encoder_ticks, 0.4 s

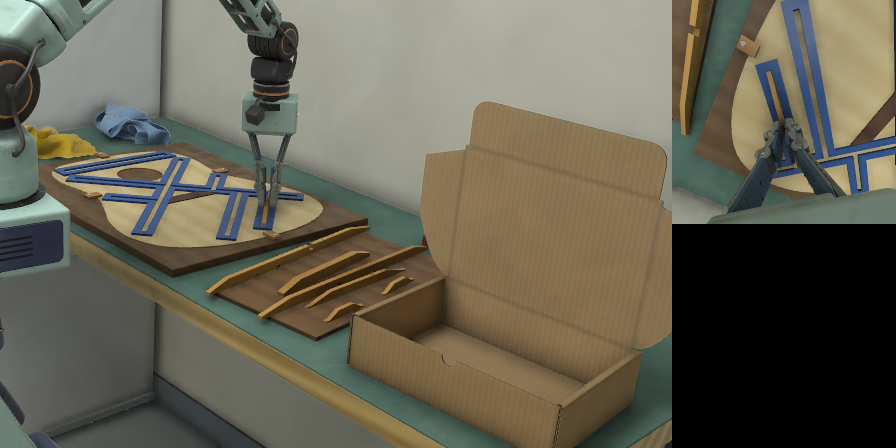R joints -15 51 3 81 -4 48 -31, 597 168 49, 2 -1 -100, -78 63 -3, 6. Torso joints 356. Base. Camera -408 -1232 633, 60 72 -34, 78 -62 8
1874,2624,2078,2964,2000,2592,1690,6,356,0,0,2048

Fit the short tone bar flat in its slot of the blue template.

1874,2631,2078,2964,1999,2586,1690,0,356,0,0,2048
